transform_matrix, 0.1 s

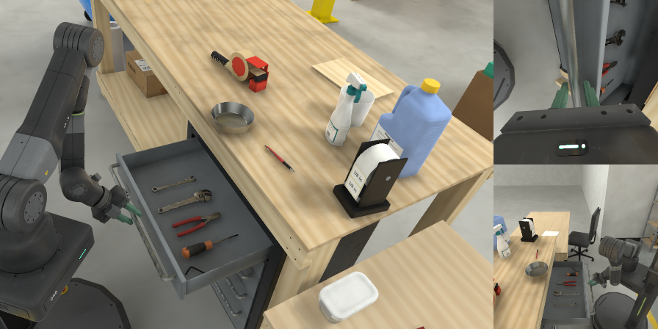R 213 268 70, 57 32 -75, 54 54 64, 29. Camera 618 -470 1097, -8 73 -67, 96 24 15
matrix: -0.615 0.542 0.572 0.213 0.777 0.539 0.324 0.268 -0.133 0.644 -0.753 0.070; gripper: 0.029

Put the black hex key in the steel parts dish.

matrix: -0.615 0.542 0.572 0.210 0.777 0.539 0.324 0.267 -0.133 0.644 -0.753 0.074
